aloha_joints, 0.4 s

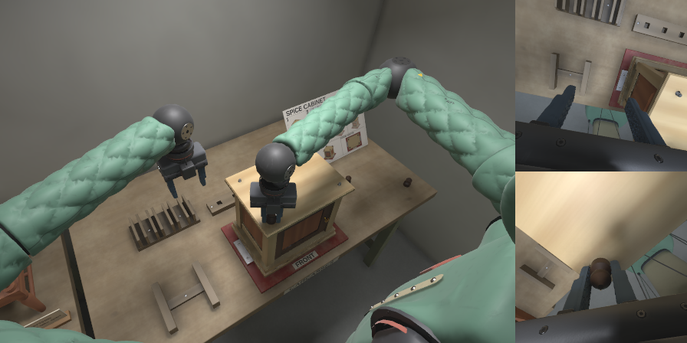R joints 87 22 -92 128 86 -89 -42, 495 83 311, -1 1 -100, -54 -84 0, 27. L joints 101 56 -100 121 95 -86 -115, 658 242 371, -1 0 -100, 1 -100 0, 70. Torso joints 728. Base. Camera 128 362 998, 57 -36 -74, -53 -85 1
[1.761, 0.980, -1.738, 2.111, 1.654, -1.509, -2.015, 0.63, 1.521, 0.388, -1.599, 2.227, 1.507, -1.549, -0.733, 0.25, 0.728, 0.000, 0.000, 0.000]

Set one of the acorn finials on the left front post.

[1.754, 0.980, -1.743, 2.112, 1.645, -1.502, -2.014, 0.63, 1.490, 0.390, -1.587, 2.230, 1.472, -1.564, 0.116, 0.00, 0.734, 0.000, 0.000, 0.000]
